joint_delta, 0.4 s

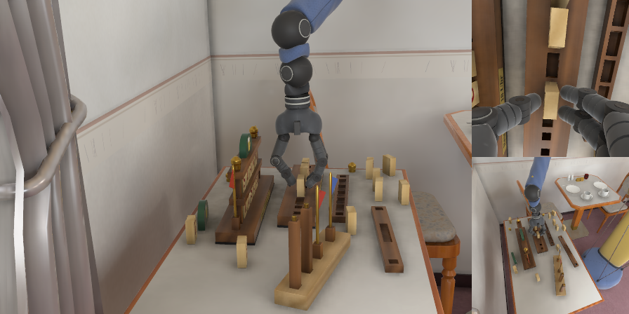R joints 83 57 -116 97 -59 -6 -34, 679 -453 71, -3 2 -100, -96 29 3, 24, tips 0 -24 176, 15 23 178, -15 22 178. Torso joints 860. Base. Camera 978 854 541, -10 -95 -29, -99 12 -5

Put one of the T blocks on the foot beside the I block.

R504503502505495500502504t500498500i500501500m500503500 B500500500
